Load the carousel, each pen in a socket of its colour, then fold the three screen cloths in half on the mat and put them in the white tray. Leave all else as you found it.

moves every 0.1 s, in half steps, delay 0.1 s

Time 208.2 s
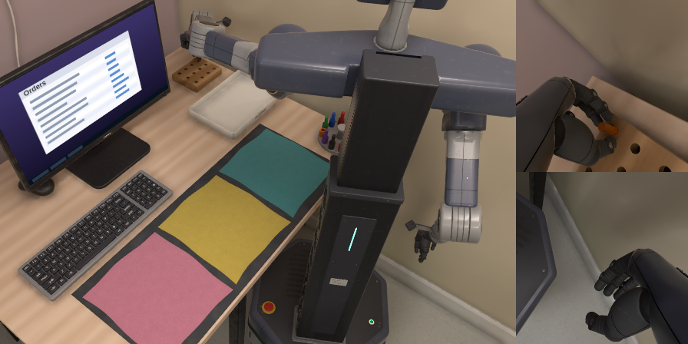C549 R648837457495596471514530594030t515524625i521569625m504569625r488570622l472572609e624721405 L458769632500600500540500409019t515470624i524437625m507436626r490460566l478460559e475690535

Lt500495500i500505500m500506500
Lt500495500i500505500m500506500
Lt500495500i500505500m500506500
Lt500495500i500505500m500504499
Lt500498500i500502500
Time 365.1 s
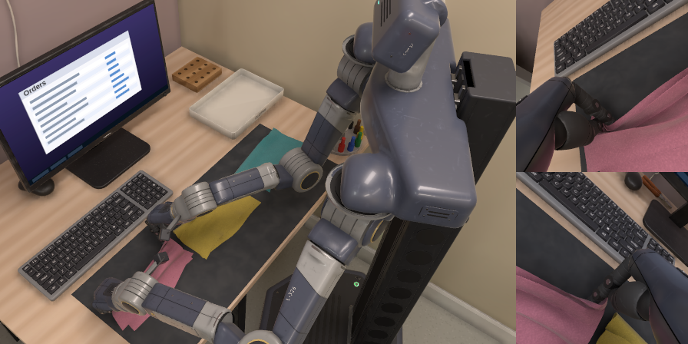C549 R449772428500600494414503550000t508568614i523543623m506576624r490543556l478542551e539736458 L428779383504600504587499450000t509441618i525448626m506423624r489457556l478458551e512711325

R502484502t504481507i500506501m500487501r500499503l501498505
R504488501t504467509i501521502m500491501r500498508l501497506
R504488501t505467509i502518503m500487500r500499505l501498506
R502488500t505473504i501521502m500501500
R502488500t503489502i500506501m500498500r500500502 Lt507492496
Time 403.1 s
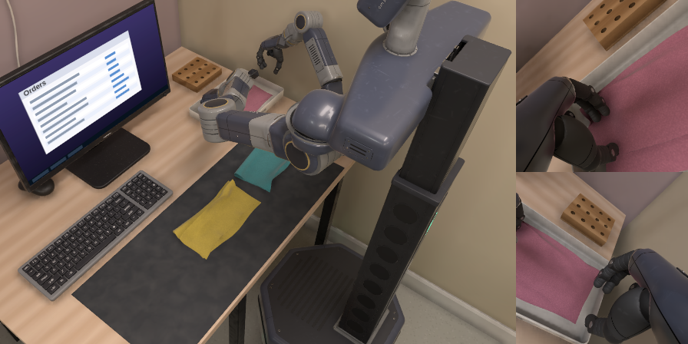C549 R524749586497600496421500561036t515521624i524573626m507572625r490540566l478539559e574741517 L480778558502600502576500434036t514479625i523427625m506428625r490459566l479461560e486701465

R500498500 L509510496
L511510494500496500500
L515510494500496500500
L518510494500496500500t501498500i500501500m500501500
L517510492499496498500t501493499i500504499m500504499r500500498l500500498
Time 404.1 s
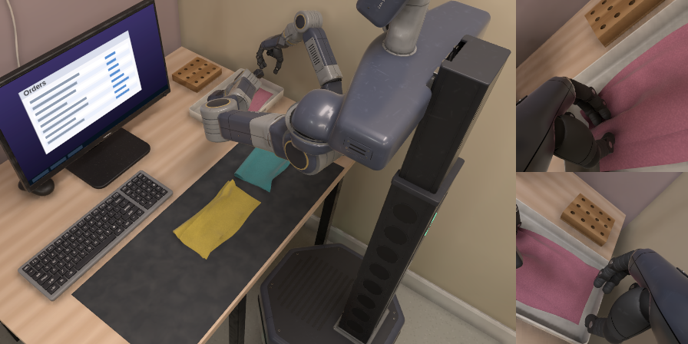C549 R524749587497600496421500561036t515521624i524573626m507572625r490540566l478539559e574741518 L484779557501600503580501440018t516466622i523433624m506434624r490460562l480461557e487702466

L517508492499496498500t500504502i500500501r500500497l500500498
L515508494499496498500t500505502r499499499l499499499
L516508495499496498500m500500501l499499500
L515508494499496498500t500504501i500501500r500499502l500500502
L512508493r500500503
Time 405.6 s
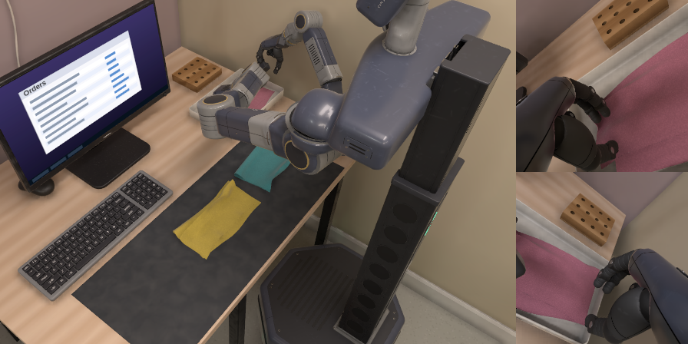C549 R524749587497600496421500561036t515521624i524573626m507572625r490540566l478539559e574741518 L489770554501600503582501443034t515478624i523428625m506428625r490460566l478460559e484698465

L497458482502504499500
L500460483502506499500l501501501e477480483
L500464483e479478486
L498474487500502500500
L498484491500502500500
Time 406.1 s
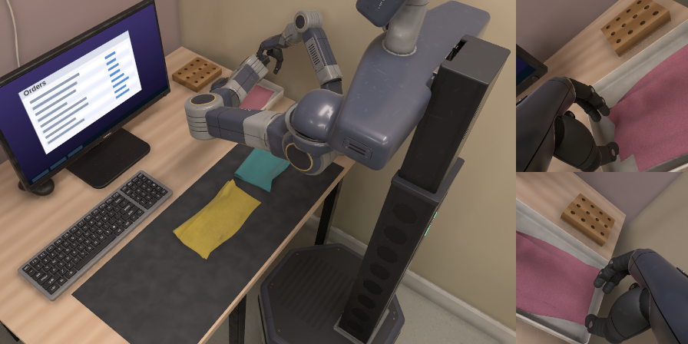C549 R524749587497600496421500561036t515521624i524573626m507572625r490540566l478539559e574741518 L488760551502600504580501440036t515478624i523428625m506428625r490460566l479461560e478694460

hold
L500496497
hold
hold
L499504498501500502500
L496512498504500505500
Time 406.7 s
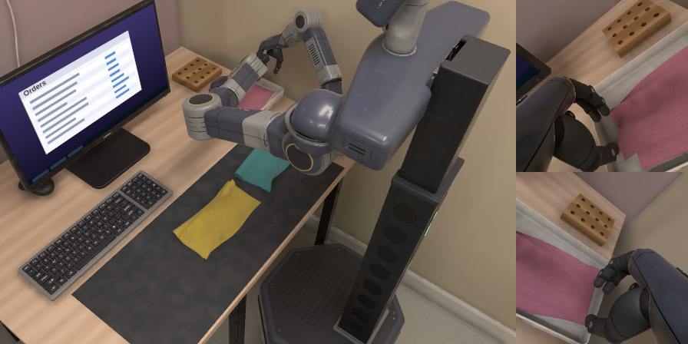C549 R524749587497600496421500561036t515521624i524573626m507572625r490540566l478539559e574741518 L488759550502600504579501439036t515478624i523428625m506428625r490460566l479461560e478693460

L490522497504500509500
L486530498504500512500
L484536499505500514500
L483536498508500514500
L483536498508500514500
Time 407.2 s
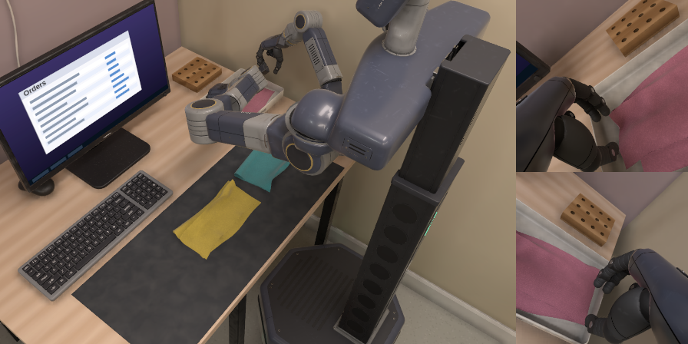C549 R524749587497600496421500561036t515521624i524573626m507572625r490540566l478539559e574741518 L483768551491599509579513440036t515479624i523428625m506428625r490460566l479461560e479698459

L483534498505500514500e511514504
L490528497503500508500e510512507
L496520498502500503500e508508507
L499516498e506508505
L500514497
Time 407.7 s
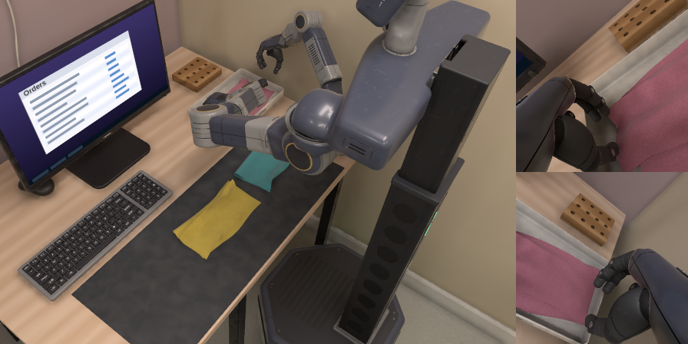C549 R524749587497600496421500561036t515521624i524573626m507572625r490540566l478539559e574741518 L480775551485598512578520440036t515479624i523428625m506428625r490460566l479461560e481701460

L500514497
L500512497
L502508499
L502508499
Lt500501501
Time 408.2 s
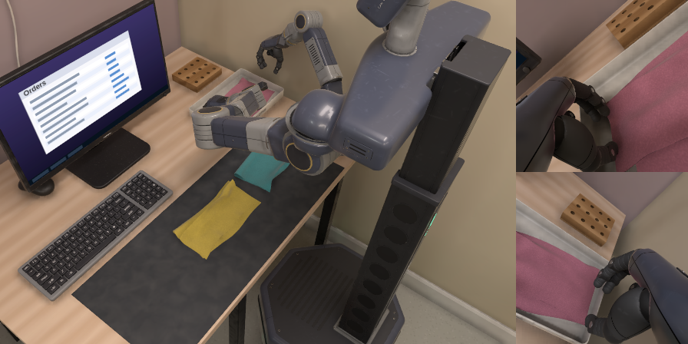C549 R524749587497600496421500561036t515521624i524573626m507572625r490540566l478539559e574741518 L480777551485598512578519440034t514477624i523428625m506428625r490460566l479461560e482702460

L503508498t501502501
L505508496
L508508497
L509508496t502504501
L512508496
L514508495t503506501
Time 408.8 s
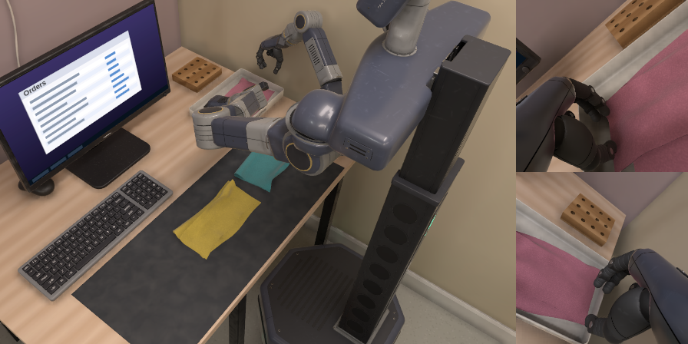C549 R524749587497600496421500561036t515521624i524573626m507572625r490540566l478539559e574741518 L481778551485598512578520440032t513475624i523428625m506428625r490460566l479461560e483703460

L516508495t504508501
L515508496t504509502
L515508496500500500500t503510502
L514508495t503510502
L514508495t503511501
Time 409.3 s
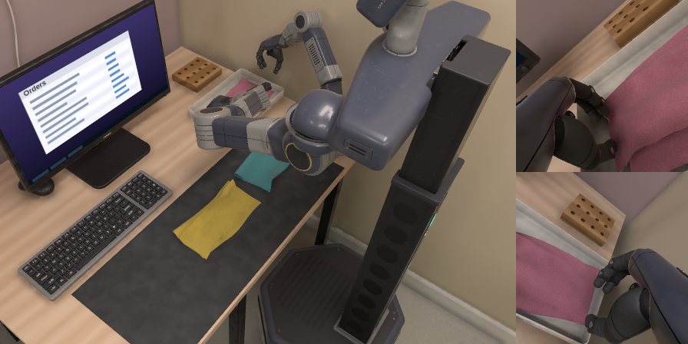C549 R524749587497600496421500561036t515521624i524573626m507572625r490540566l478539559e574741518 L484777550484598512578520440032t515475624i523428625m506428625r490460566l479461560e483703461

L514508495t503512501
L514508495
L514510495t502511501
L514510495
L514510495
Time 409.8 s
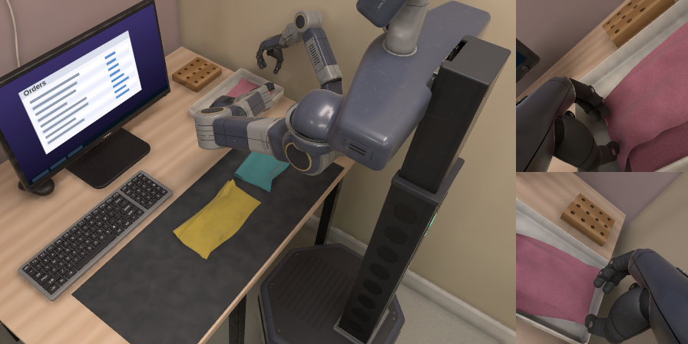C549 R524749587497600496421500561036t515521624i524573626m507572625r490540566l478539559e574741518 L486777550484598512578520440035t516478624i523428625m506428625r490460566l479461560e484704461

hold
L508506497
L505502496t501510501
L503492498e498492504
L502484496t500508501
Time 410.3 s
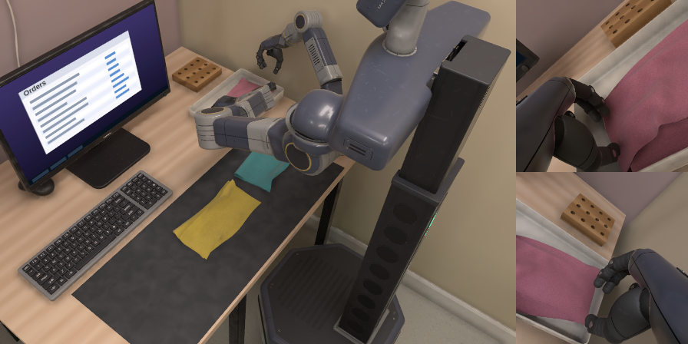C549 R524749587497600496421500561036t515521624i524573626m507572625r490540566l478539559e574741518 L487777550485598512578519440040t517483625i523428625m506428625r490460566l479461560e483703461

L500474497t499501501
L500468497499500498500t499493499
L500462497498500494500t499491499
L503458498496500488500t499493499
L505456496495500486500e485474496
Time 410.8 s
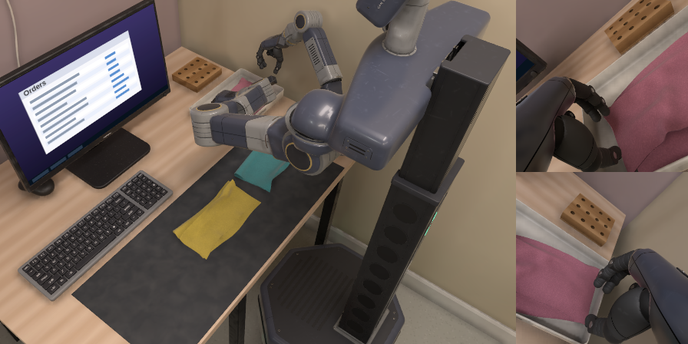C549 R524749587497600496421500561036t515521624i524573626m507572625r490540566l478539559e574741518 L488770550487598511578517440039t516482625i523428625m506428625r490460566l479461560e481700461

L505456494495500486500e485472496
L505458494495500486500
L504460495495500486500
L504470495494500489500
L502482496
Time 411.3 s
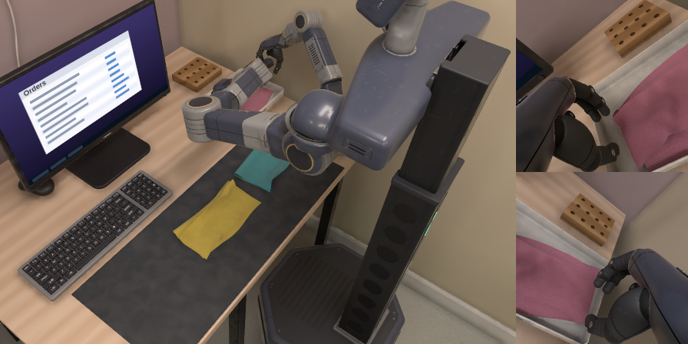C549 R524749587497600496421500561036t515521624i524573626m507572625r490540566l478539559e574741518 L489759549500600506580504440036t515479624i523428625m506428625r490460566l479461560e477694459

L502490499499502498500
hold
hold
hold
R499498486 L499500486
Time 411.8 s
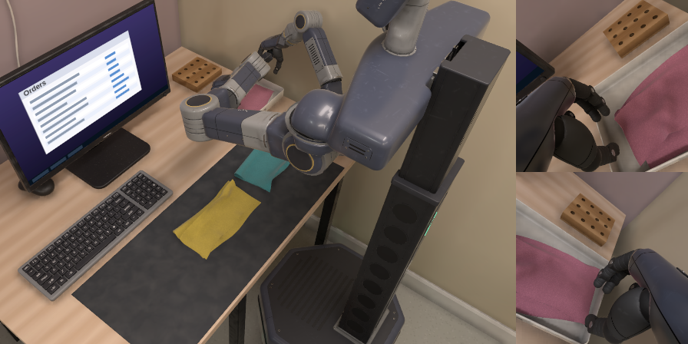C549 R524749587497600496421500561036t515521624i524573626m507572625r490540566l478539559e574741518 L489756548502600504579501439036t515479624i523428625m506428625r490460566l479461560e477693458

R497498470t500499500m500501500 L500498470i500499500m500499500
R496500448 L497494447e477498463
R493498428i500501500 L496490428t500501500m500499500e469496446
R493498418 L494488419e467496437
R490500414t500499500i500501500m500501500 L496490415i500499500m500499500e470500430
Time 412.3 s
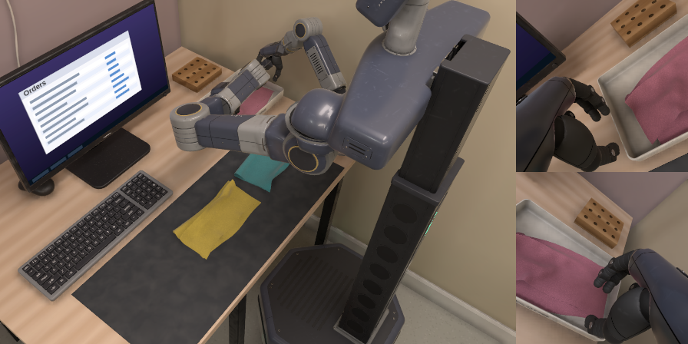C549 R522749572497600496421500561038t515521624i524573626m507573625r490540566l478539559e580745510 L488755533502600505579501439038t515480624i523427625m506427625r490460566l479461560e470693446

R489502416 L493492415t500501500e474498429
R487502417t500499500i500501500 L492496416m500499500e477496427
R486504418 L490498417e480494424
R483506418 L486500418
R481508419 L483502418
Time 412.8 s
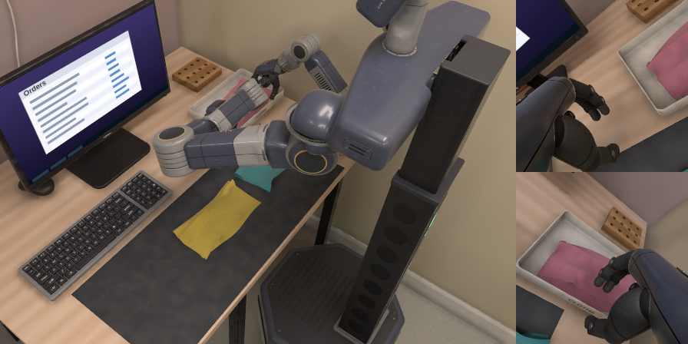C549 R518750549497600496421500561040t515520624i524574626m507574625r490540566l478539559e591747502 L485754511502600505579502439039t515480624i523426625m506426625r490460566l479461560e464692425

R478510419 L481506419e495494414
R477512420 L480508420e499488413
R475514421 L477508420e507486410
R475514421 L477510420e513484408
R475514421 L477510420e518478408
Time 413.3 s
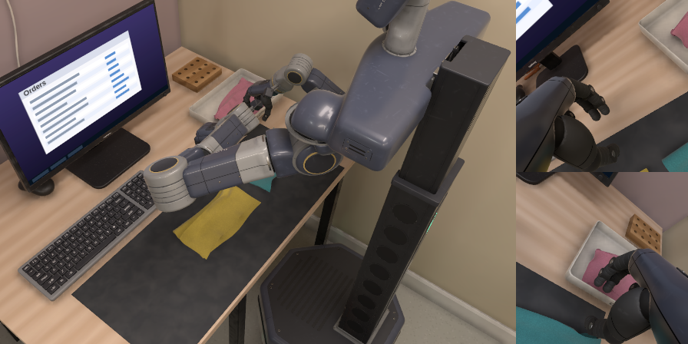C549 R512753529497600496421500561040t515520624i524574626m507574625r490540566l478539559e595748501 L480756490502600505579501439039t515480624i523426625m506426625r490460566l479461560e464690405

R476514423 L477508420e525474411
R476512423 L477508420e532472410
R475512421 L477510420e539470413
R475514421 L480510420e543464417
R476514423 L480508420
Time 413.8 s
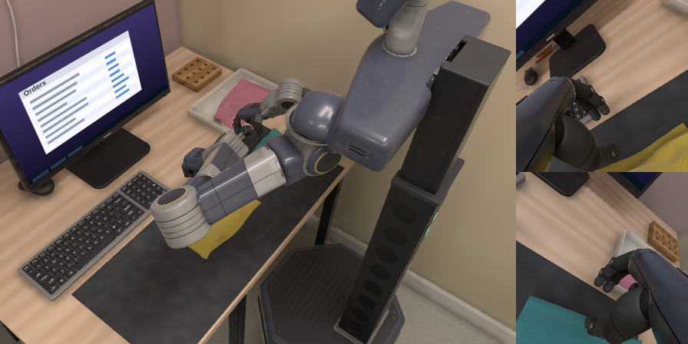C549 R504757507497600496421500561040t515520624i524574626m507574625r490540566l478539559e594747501 L473759468502600505579501439039t515480624i523426625m506426625r490460566l479461560e472683380

R476514423 L478508421
R476512423 L477510420
R476512423 L477510420500498500500e551452449
R476512425 L478508424e547452459
R478512431 L480506430e544462469
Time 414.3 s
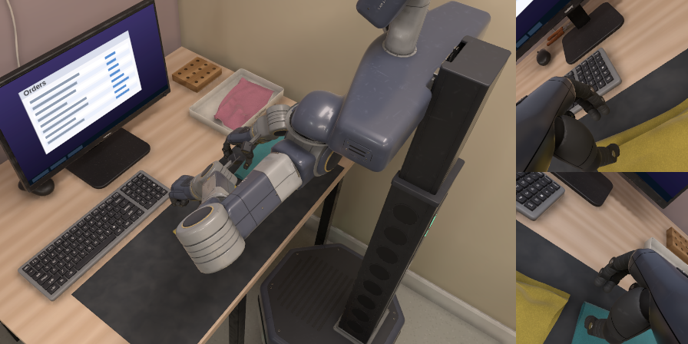C549 R496761483497600496421500561040t515520624i524574626m507574625r490540566l478539559e583746498 L466762444502600505579501439039t515480624i523426625m506426625r490460566l479461560e489670359

R486508448 L486504448e535474476
R491504469 L493502468e520484487
R498502487 L499500486e509494496
Le502496499
hold
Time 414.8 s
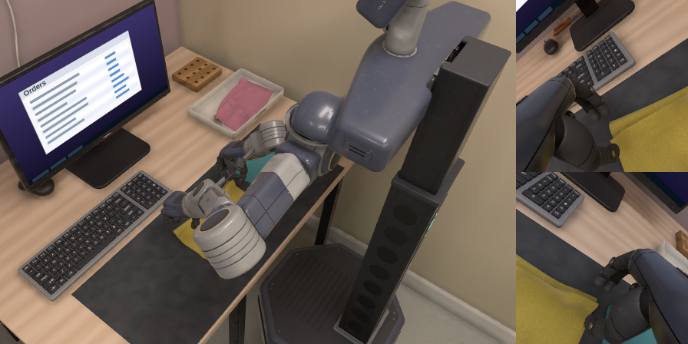C549 R494763475497600496421500561040t515520624i524574626m507574625r490540566l478539559e579745495 L463763436502600505579501439039t515480624i523426625m506426625r490460566l479461560e495666355

hold
L502500499
hold
R504500502
hold
hold
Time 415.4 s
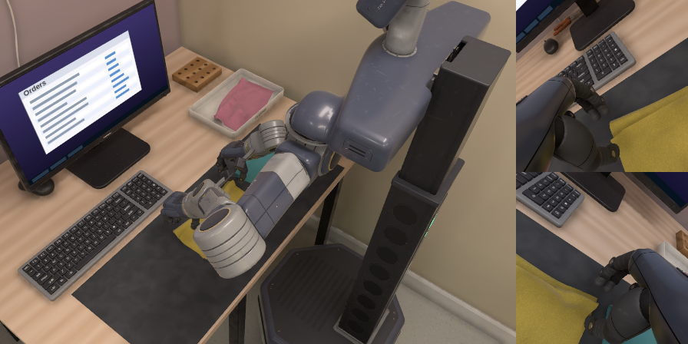C549 R494763476497600496421500561040t515520624i524574626m507574625r490540566l478539559e580745496 L463763436502600504580501439039t515480624i523426625m506426625r490460566l479461560e495666355

hold
R506504498 L506504498500502500500
R511512492 L511512494500506500500
R519522486 L519522488500510500500
R526530481 L525530483500512500500
R529536478 L528536481499514498500
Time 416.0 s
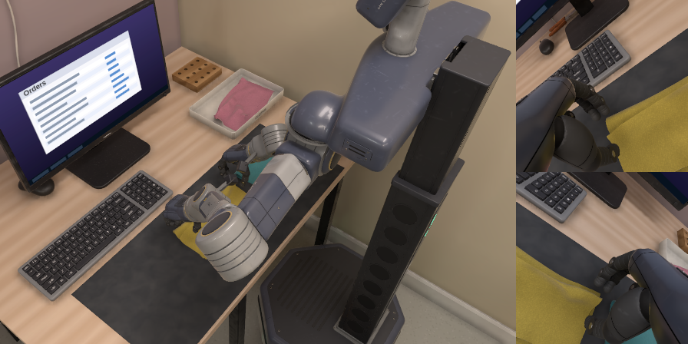C549 R496767473497600496421500561040t515520624i524574626m507574625r490540566l478539559e583746496 L466767434503600504576501435039t515480624i523426625m506426625r490460566l479461560e498669353

R527536479 L528536481499514498500
R521530484 L520530487500510500500
R513524490 L512524493500506500500
R508520497 L508520497
R504518499 L503518498
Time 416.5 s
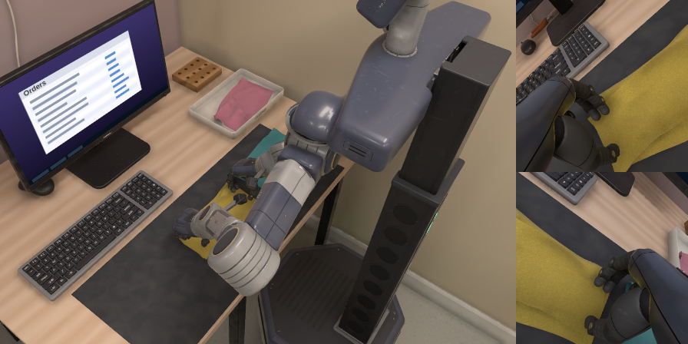C549 R502775469497600496421500561040t515520624i524574626m507574625r490540566l478539559e588747497 L471775430504600504570500428039t515480624i523426625m506426625r490460566l479461560e501674351

R503516500 L502514499
R503514500 L503512500
R501510502 L501510502
R503506500 L501506502
L502504499
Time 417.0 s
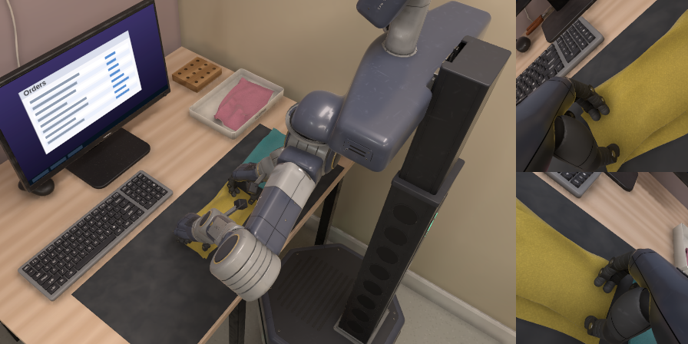C549 R502779469497600496421500561040t515519624i524574626m506574625r490540566l478539559e588747498 L471779430504600504570500428040t515481624i523426625m506426625r490460566l479461560e501677351

R506506498 L503504498m500499501
R508504497m500501501 L505504496
R511504494 L508504494
R514506492 L511504494500500500500
R516506491t501499500 L511504494
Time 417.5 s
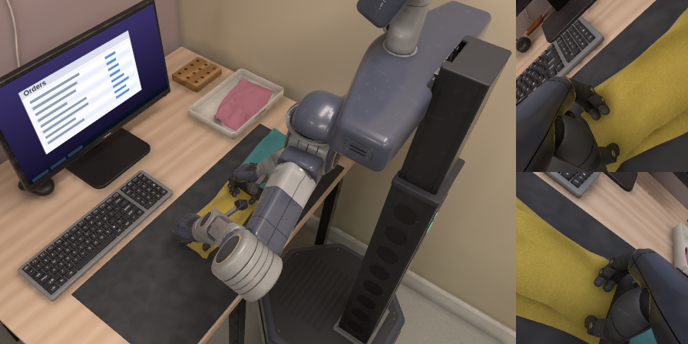C549 R502779469496600496421500561040t515520624i524574626m507576625r490540566l478539559e589747498 L471779430503600504570500428039t515479624i523426625m506424625r490460566l479461560e502677351

R516506491 L512506493t500502500
R516506491m499496500 L511506492m500502500
R516506491m499495500 L511506492t500503500m500503500
R514506492t500499501 L511506492m500504500
R514506492t500499500m500494499 L511504492t500504500m500505500
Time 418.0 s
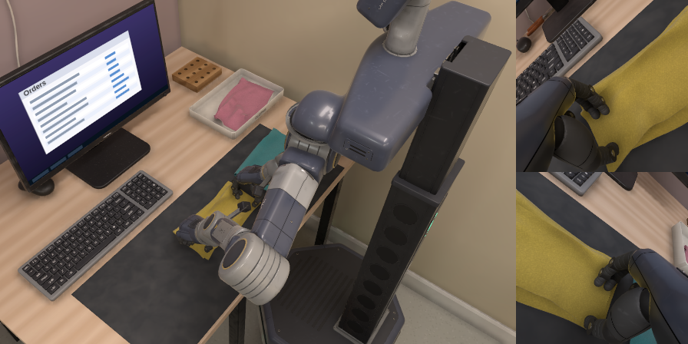C549 R505779467496600496421499561041t516520624i524574626m506577626r490540566l478539559e590747498 L473779428503600504569501428039t515479624i523426625m506423625r490460566l479461560e505678349

R516506491 L511504492t500504501
R516506491m500494499 L511504492
R514504492t499500500 L512504493t500497500i500501500m500502500
R514504492 L511504494t501490499i500503500m500504499r500500498l500499498
R512504493 L510504493t501486497i500506499m500506498r500500497l500500497
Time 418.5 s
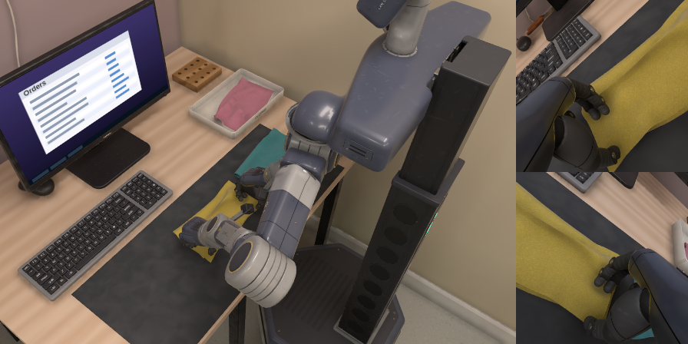C549 R507779465496600496421499561040t515519624i524574626m506573625r490540566l478539559e590747498 L475779427503600504569501428042t515482625i523426625m506424625r490460566l479461560e508678348

R511504494 L508504494t501490498i500504499m500506499l501500497
R509504496m500498501 Lt500496499i500502500m500504500r500500497l501500497
R509500498m500499501 L504498499t500502501m500502501r500500497
R507496500 L504494499t500503501m500501501l500500498
R504488499 L504486499r500499498l500499499
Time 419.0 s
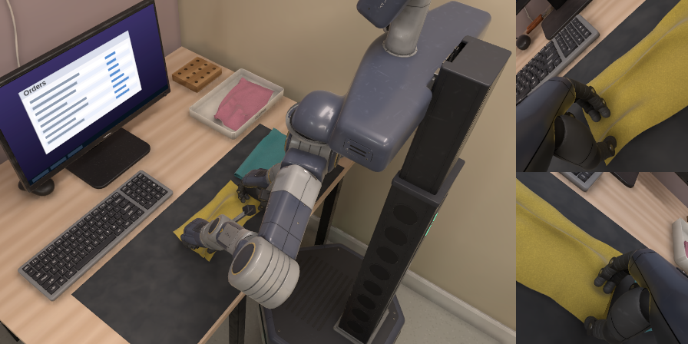C549 R509779464496600496421500561040t515519624i524574626m506573625r490540566l478539559e591747498 L476779426503600504569500428027t516471623i523431625m506428624r490460562l479461556e509677348

R503478500m500501500 L503478500m500501500r500499499
R498472504m500502500 L500472503t500503500i500499500m500499500r500499501l500500501
R493470508t500498500i500502500m500505500 L495472506500498500500t499506501i500496500m500497500r500500502
R482472513 L487474512500494500500t499509501i500493501m500494501r500502503l500500502
R474476522t500497500i500503500m500504500 L479474518500490500500t500506501i500495501m500496501r500502503l500500502
